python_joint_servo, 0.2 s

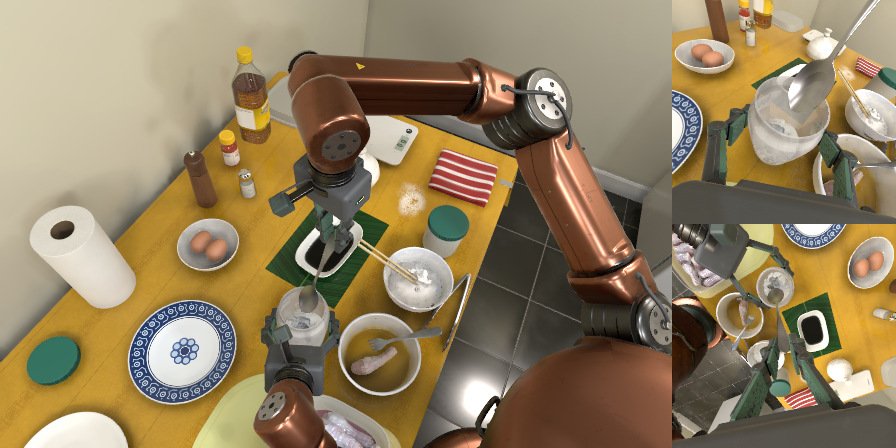R joints 133 57 -88 74 -63 108 -32, 614 -134 304, -2 -7 -100, 98 -21 -1, 19. L joints 104 66 -94 129 46 -23 53, 633 -54 99, 34 -74 -57, -91 -42 0, 99. Torso joints 170. Camera 452 228 928, 23 -51 -83, -89 -46 4
right.servo_j([2.327, 1.001, -1.532, 1.284, -1.091, 1.884, -0.555])
right.gripper.move(0.019)
left.servo_j([1.817, 1.156, -1.642, 2.251, 0.795, -0.394, 0.919])
left.gripper.move(0.099)
torso.move(0.170)

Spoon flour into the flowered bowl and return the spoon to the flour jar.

right.servo_j([2.287, 0.908, -1.577, 1.312, -1.139, 1.845, -0.493])
right.gripper.move(0.000)
left.servo_j([1.818, 1.157, -1.642, 2.252, 0.796, -0.393, 0.918])
left.gripper.move(0.092)
